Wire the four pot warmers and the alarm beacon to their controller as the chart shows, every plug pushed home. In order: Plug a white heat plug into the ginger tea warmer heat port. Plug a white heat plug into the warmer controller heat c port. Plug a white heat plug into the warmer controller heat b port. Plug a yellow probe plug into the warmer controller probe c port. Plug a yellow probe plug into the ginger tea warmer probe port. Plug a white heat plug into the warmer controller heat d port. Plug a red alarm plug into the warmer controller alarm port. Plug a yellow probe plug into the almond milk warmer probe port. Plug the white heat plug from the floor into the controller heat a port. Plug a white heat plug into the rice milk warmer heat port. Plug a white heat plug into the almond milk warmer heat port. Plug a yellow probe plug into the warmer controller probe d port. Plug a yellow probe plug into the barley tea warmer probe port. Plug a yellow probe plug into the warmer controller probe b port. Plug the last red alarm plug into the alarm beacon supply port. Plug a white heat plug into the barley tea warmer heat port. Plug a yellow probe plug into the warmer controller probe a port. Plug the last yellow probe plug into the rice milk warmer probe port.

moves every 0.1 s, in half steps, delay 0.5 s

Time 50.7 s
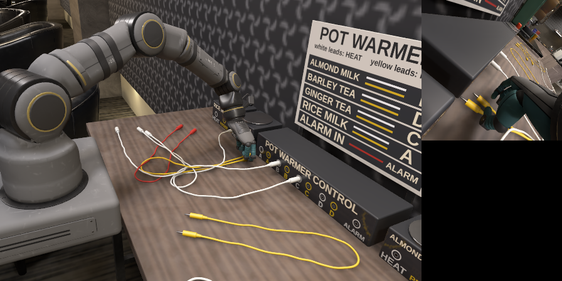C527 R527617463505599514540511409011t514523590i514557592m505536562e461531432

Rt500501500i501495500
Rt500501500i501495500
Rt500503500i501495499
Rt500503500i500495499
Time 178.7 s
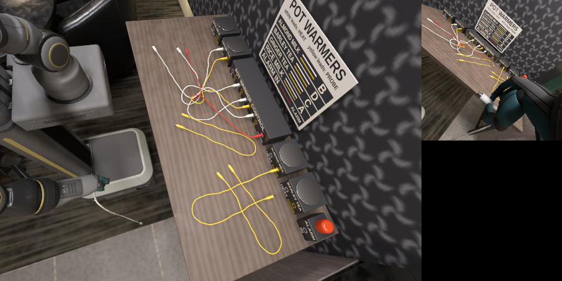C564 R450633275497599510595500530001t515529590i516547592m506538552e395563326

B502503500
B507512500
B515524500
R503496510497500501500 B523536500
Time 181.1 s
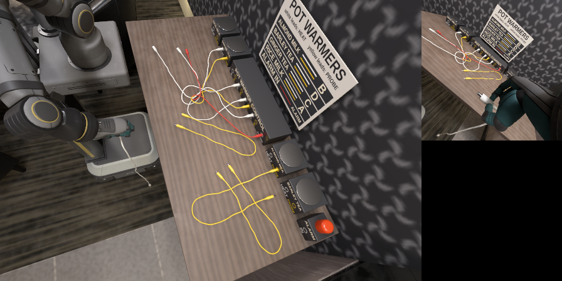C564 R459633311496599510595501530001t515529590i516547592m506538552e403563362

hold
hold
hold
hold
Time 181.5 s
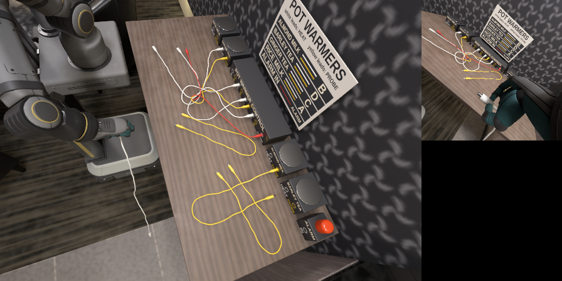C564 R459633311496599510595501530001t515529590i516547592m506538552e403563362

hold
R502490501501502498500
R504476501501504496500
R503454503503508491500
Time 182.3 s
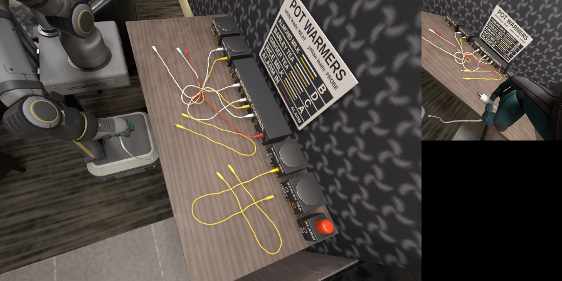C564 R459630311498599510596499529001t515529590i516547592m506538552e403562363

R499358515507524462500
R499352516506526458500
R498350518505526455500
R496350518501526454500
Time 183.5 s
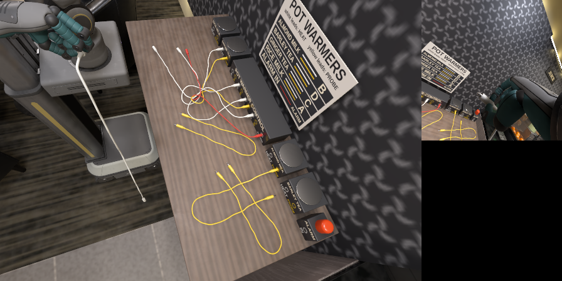C564 R459560318563578502578438491001t515529590i516547592m506538552e412551393

R499352516484526454500
R502352513483526456500
R504354512482526460500
R509360511483524464500
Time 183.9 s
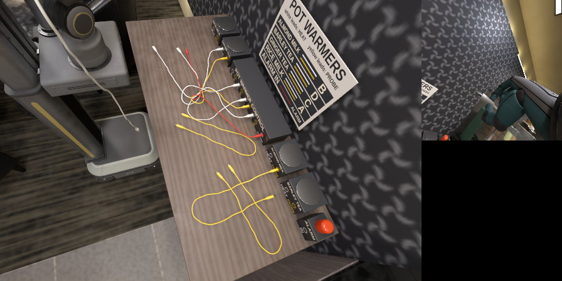C564 R459528321583553484551416484001t515529590i516547592m506538552e416551402

R513372511485520470500
R521392513487514476500
R526414517490508480500
R536440525492498487500
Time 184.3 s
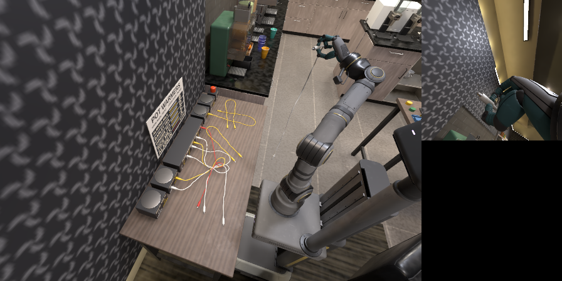C550 R605569432449528582487404525001t515529590i516547592m506538552e587620340

R448462502510492505500
R435482500505484503500
R425492497503480501500e485502499
R413498491500474500500
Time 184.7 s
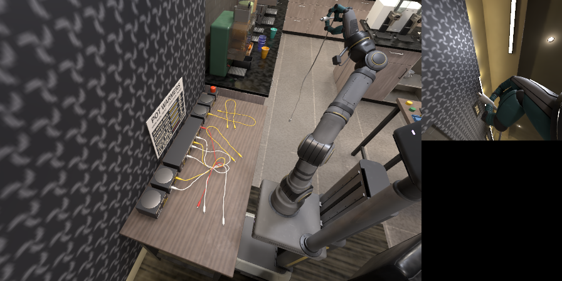C550 R601551432454514588495401513001t515529590i516547592m506538552e589619341

R405500485500472500500
R393500476500466500500
R384500467500464500500
R376500455500460500500
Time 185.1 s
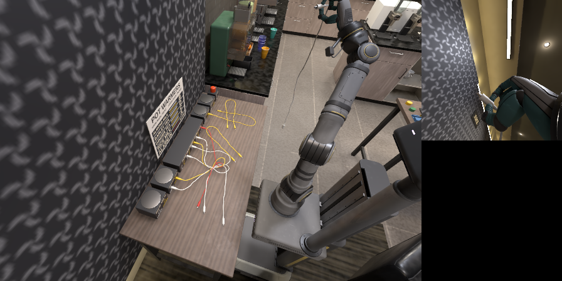C550 R590546431447509584496400508001t515529590i516547592m506538552e589619341

R369500442500458500500e475508483
R366500424500454500500e472508478
R360500409500450500500e472510473
R362500390500446500500e474510466
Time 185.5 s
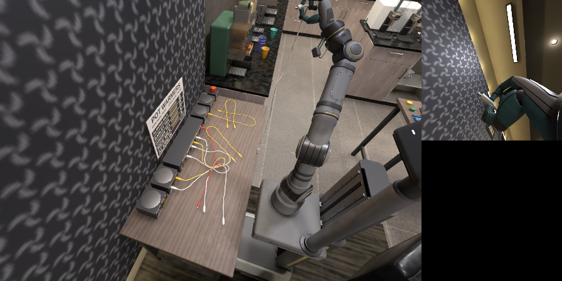C550 R570546427431509572495400507001t515529590i516547592m506538552e586620339

R371500372500446500500e477512461
R383500357500446500500e481514456
R397500347502444499500e484514453
R415500338502444499500e490516451
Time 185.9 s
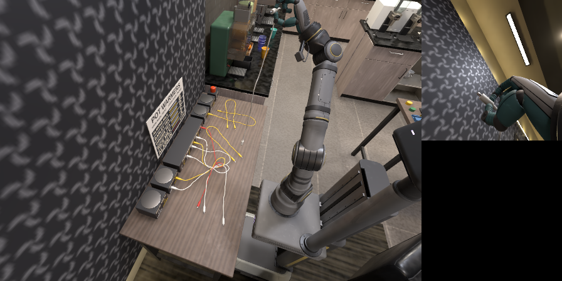C550 R542546410411508545493400505001t515529590i516547592m506538552e581621335

R432500331500444500500e496516449
R452500328500446500500e501518447
R467498330500448500500e508518449
R485500339500452500500e512518452
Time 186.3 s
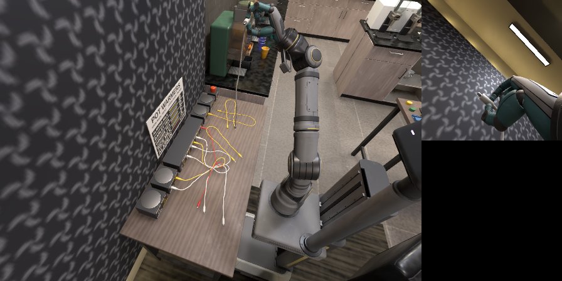C550 R520546382401508512492400502001t515529590i516547592m506538552e577624326

R499500349500454500500e515516457
R511500362500456500500e518514460
R517498374500460500500e520512466
R524500389500464500500e520512470
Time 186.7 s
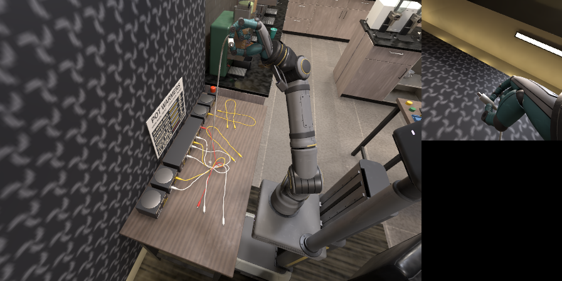C550 R512546352402508482492400499001t515529590i516547592m506538552e576628316

R529500402500468500500e521510474
R529500415500470500500e527506479
R528498425500474500500e537500484
R528498438500478500500
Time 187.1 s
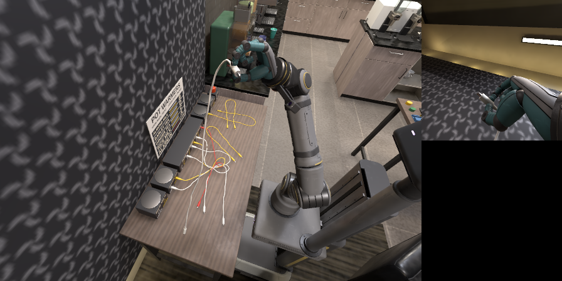C550 R514546321412508453492400497001t515529590i516547592m506538552e580631308

R526498451500482500500
R521500461500484500500
R516500472500488500500
R511500482500492500500
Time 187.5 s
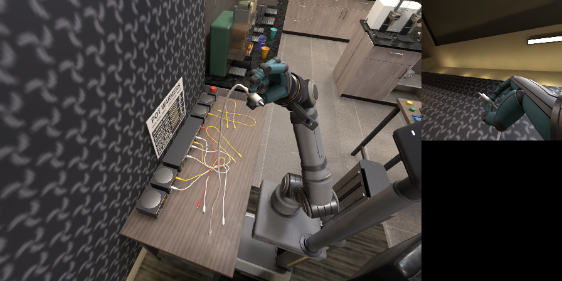C550 R519546306421509440493400496001t515529590i516547592m506538552e585632304

R507498489500494500500
hold
hold
R499500504
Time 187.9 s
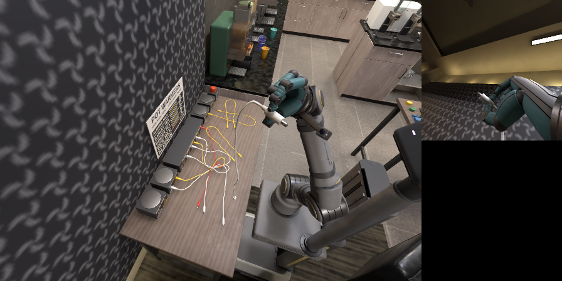C550 R524546297428509432493400495001t515529590i516547592m506538552e589633302

hold
hold
hold
Rt502515493i504483486
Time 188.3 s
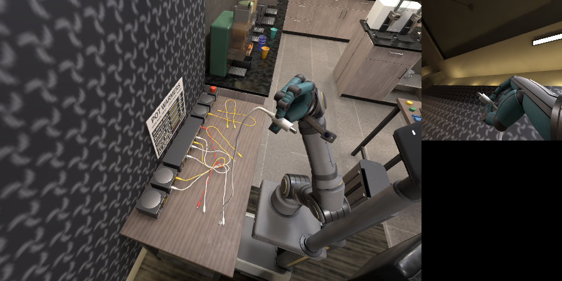C550 R525546295429509430493400494001t515529590i516547592m506538552e589633302

R497500505
R496500508
hold
hold
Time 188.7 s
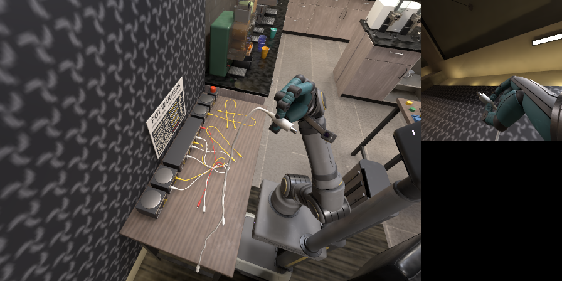C550 R525546295429509430493400494001t515529590i516547592m506538552e589633302

hold
hold
hold
hold
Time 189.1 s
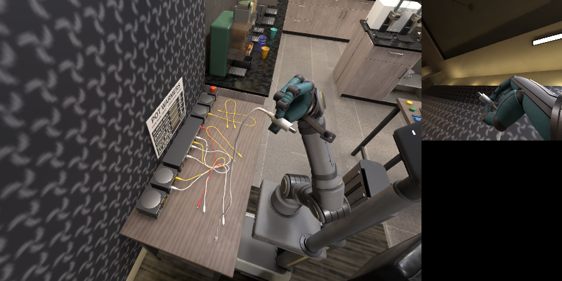C550 R525546295429509430493400494001t515529590i516547592m506538552e589633302

hold
hold
hold
hold
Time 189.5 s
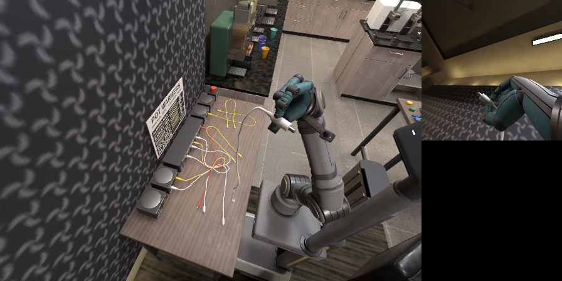C550 R525546295429509430493400494001t515529590i516547592m506538552e589633302

hold
hold
hold
hold
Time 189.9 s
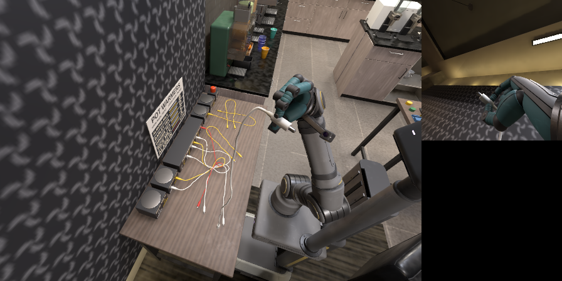C550 R525546295429509430493400494001t515529590i516547592m506538552e589633302

hold
hold
hold
hold
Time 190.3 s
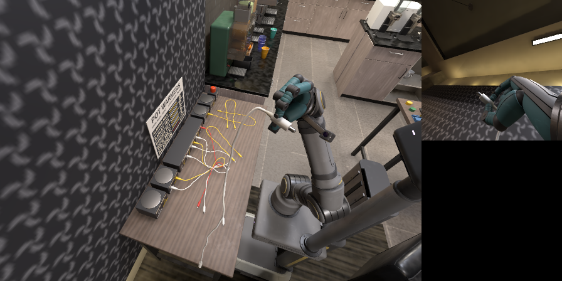C550 R525546295429509430493400494001t515529590i516547592m506538552e589633302

hold
hold
hold
hold
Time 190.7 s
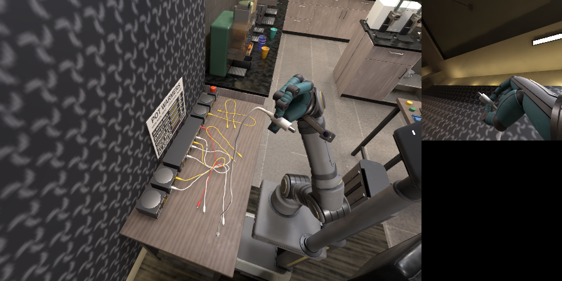C550 R525546295429509430493400494001t515529590i516547592m506538552e589633302

hold
hold
hold
hold
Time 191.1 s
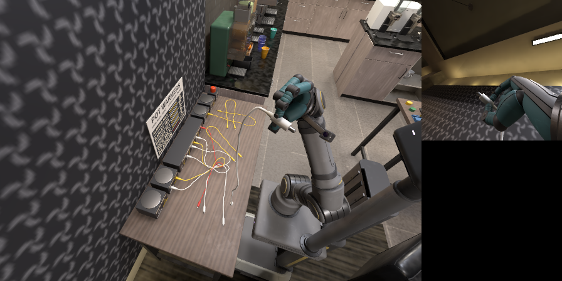C550 R525546295429509430493400494001t515529590i516547592m506538552e589633302

hold
hold
hold
hold
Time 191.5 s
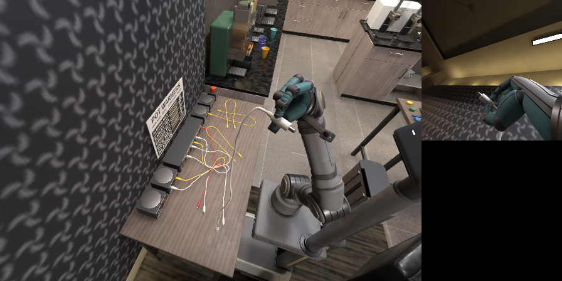C550 R525546295429509430493400494001t515529590i516547592m506538552e589633302

hold
hold
hold
hold
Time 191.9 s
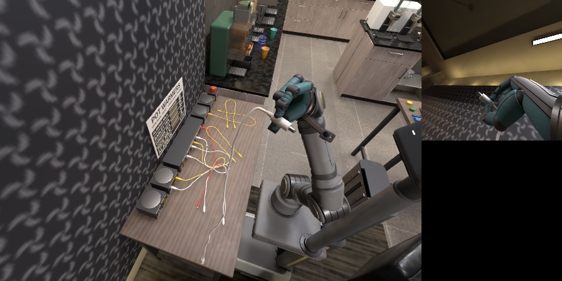C550 R525546295429509430493400494001t515529590i516547592m506538552e589633302

hold
hold
hold
hold
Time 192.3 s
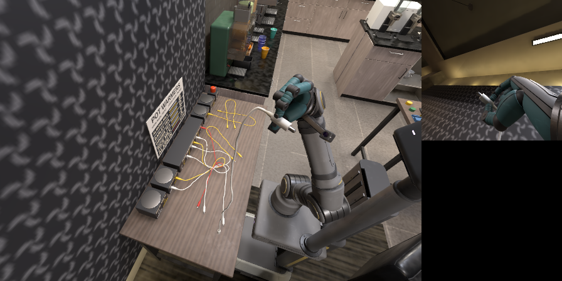C550 R525546295429509430493400494001t515529590i516547592m506538552e589633302

hold
hold
hold
hold
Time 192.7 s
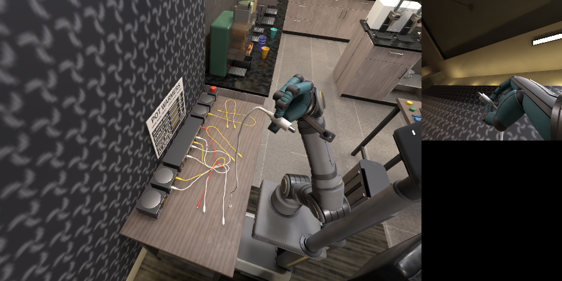C550 R525546295429509430493400494001t515529590i516547592m506538552e589633302

hold
hold
hold
hold
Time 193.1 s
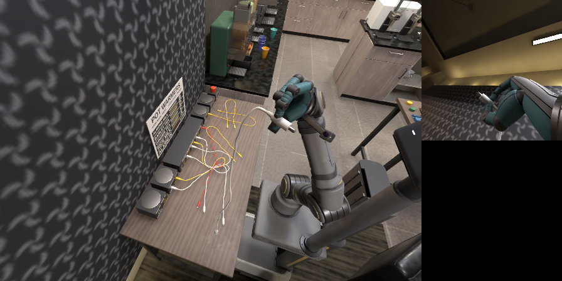C550 R525546295429509430493400494001t515529590i516547592m506538552e589633302

hold
hold
hold
hold
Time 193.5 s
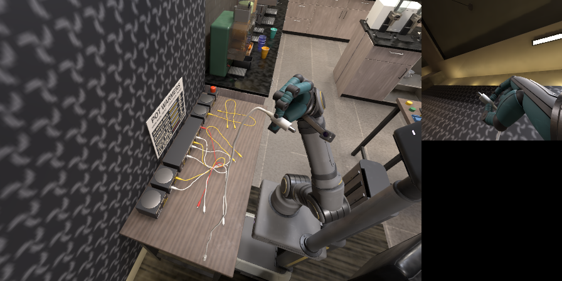C550 R525546295429509430493400494001t515529590i516547592m506538552e589633302

hold
hold
hold
hold
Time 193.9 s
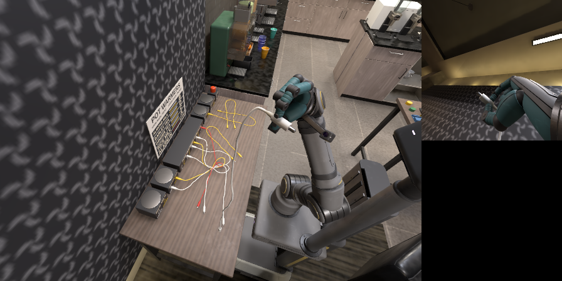C550 R525546295429509430493400494001t515529590i516547592m506538552e589633302

hold
hold
hold
hold
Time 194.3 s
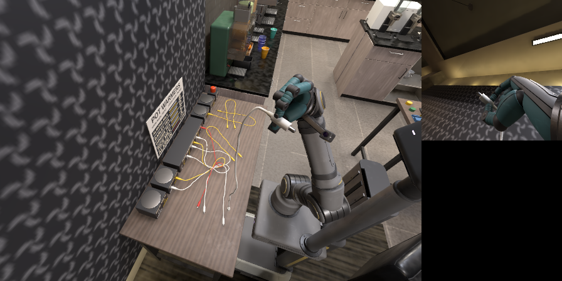C550 R525546295429509430493400494001t515529590i516547592m506538552e589633302

hold
hold
hold
hold
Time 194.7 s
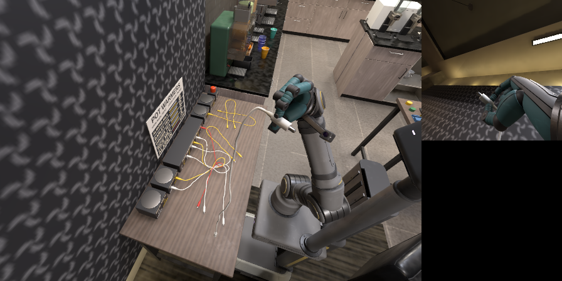C550 R525546295429509430493400494001t515529590i516547592m506538552e589633302

hold
hold
hold
hold
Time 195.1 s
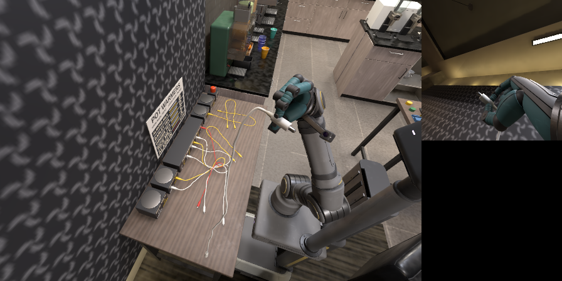C550 R525546295429509430493400494001t515529590i516547592m506538552e589633302

hold
hold
hold
hold
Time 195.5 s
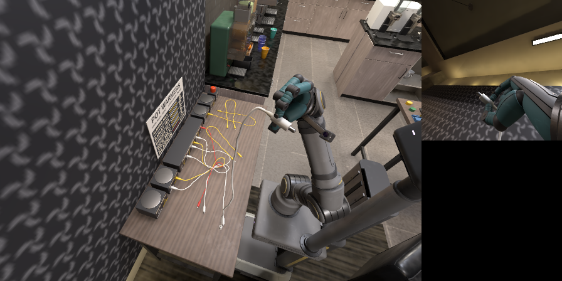C550 R525546295429509430493400494001t515529590i516547592m506538552e589633302

hold
hold
hold
hold
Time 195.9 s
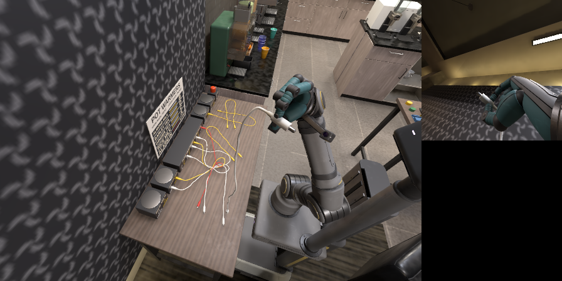C550 R525546295429509430493400494001t515529590i516547592m506538552e589633302

hold
hold
hold
hold
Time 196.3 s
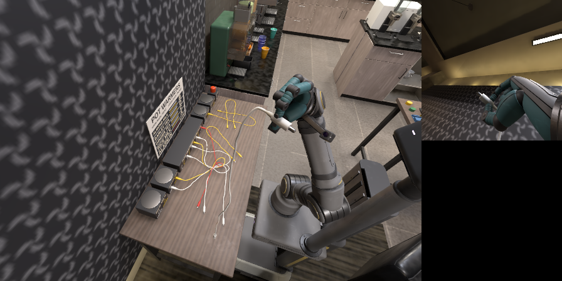C550 R525546295429509430493400494001t515529590i516547592m506538552e589633302

hold
hold
hold
hold
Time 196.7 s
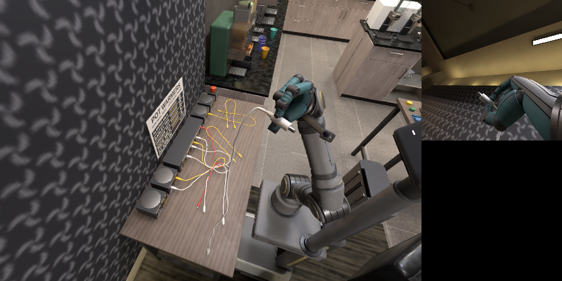C550 R525546295429509430493400494001t515529590i516547592m506538552e589633302

hold
hold
hold
hold
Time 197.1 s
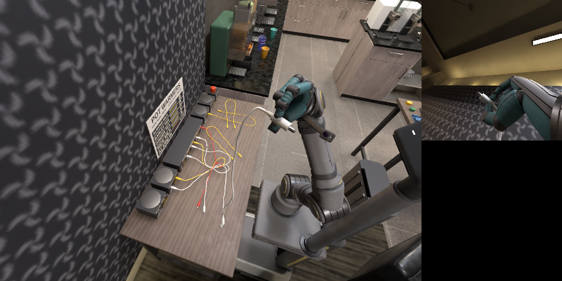C550 R525546295429509430493400494001t515529590i516547592m506538552e589633302

hold
hold
hold
hold
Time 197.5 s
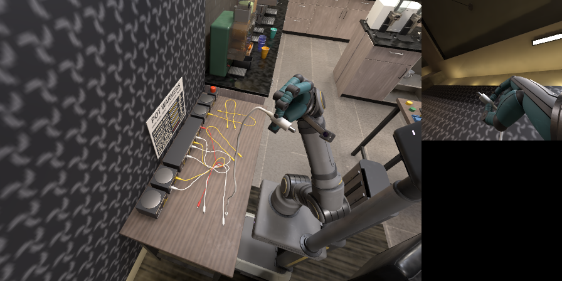C550 R525546295429509430493400494001t515529590i516547592m506538552e589633302

hold
hold
hold
hold
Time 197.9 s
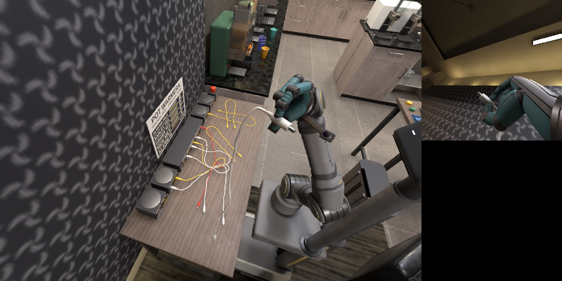C550 R525546295429509430493400494001t515529590i516547592m506538552e589633302

hold
hold
hold
hold
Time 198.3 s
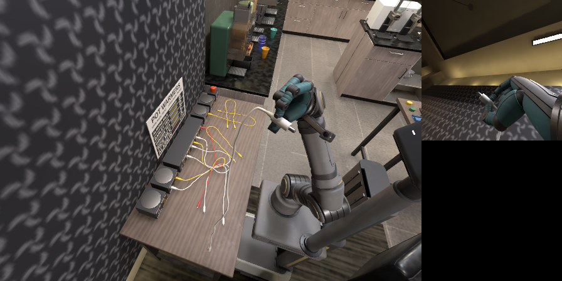C550 R525546295429509430493400494001t515529590i516547592m506538552e589633302

hold
hold
hold
hold
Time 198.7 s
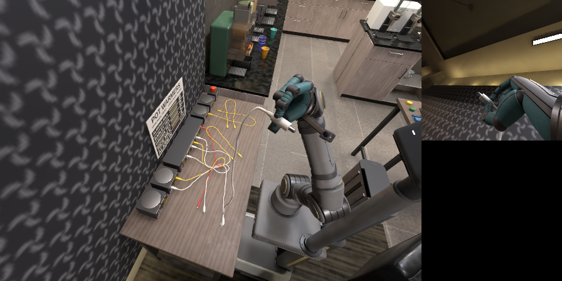C550 R525546295429509430493400494001t515529590i516547592m506538552e589633302

hold
hold
hold
hold
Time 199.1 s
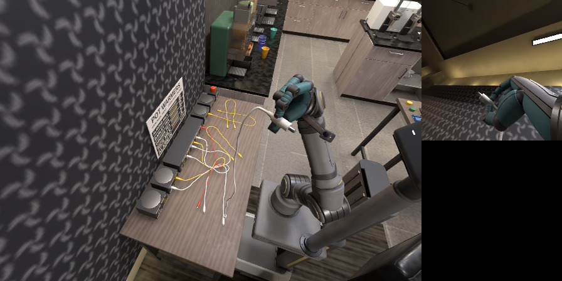C550 R525546295429509430493400494001t515529590i516547592m506538552e589633302

hold
hold
hold
hold
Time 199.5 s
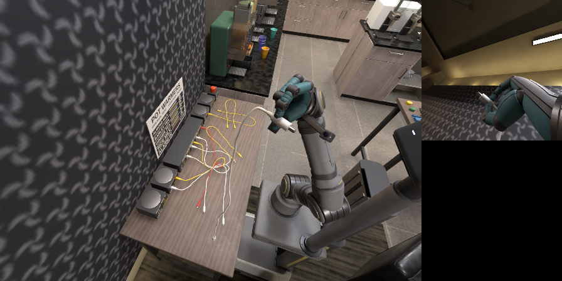C550 R525546295429509430493400494001t515529590i516547592m506538552e589633302

hold
hold
hold
hold
